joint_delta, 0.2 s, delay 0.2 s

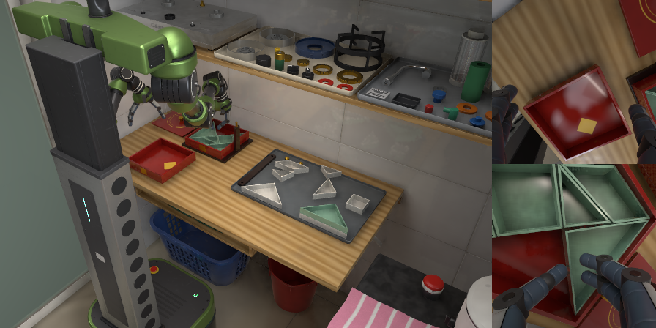R joints -29 40 53 -22 -87 -106, 620 76 72, -22 21 -95, -67 68 30, 15, tips 0 -16 145, 12 15 147, -12 15 147. L joints 19 -15 143 32 -100 139, 361 256 177, 0 0 -100, 81 -58 0, 126, tips 0 75 145, 12 -74 147, -12 -74 147. Torso joints 648. Base. Camera -796 -1097 1183, 66 47 -59, 57 -82 -1

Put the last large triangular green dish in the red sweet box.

R500502504501494497501t500500500i500501499m500500500 B500500500
